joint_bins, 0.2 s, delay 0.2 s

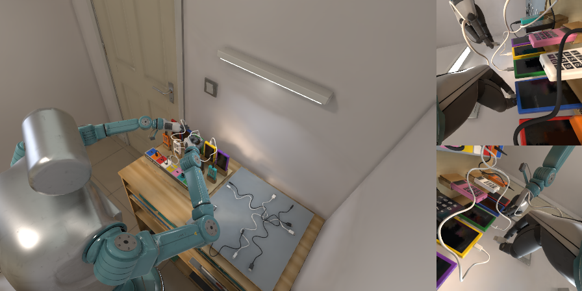R joints 61 19 -60 90 17 -33 -43, 655 14 1040, 96 1 -27, -1 100 0, 3, tips 17 34 124, 18 59 125, 6 45 63. L joints 59 35 -56 71 110 -14 -109, 714 177 986, 89 -6 -46, -11 94 -33, 0, tips 12 -36 124, 16 -57 126, 7 -45 65. Torso joints 318. Base. Camera 30 -517 1843, 58 39 -71, 63 -77 9

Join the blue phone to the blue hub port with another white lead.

128 128 128 128 128 128 128 0 129 128 128 128 129 128 128 128 128 128 128 128 128 128 128 128 29 129 129 128 128 128 128 128 128 128 128 128 128 128
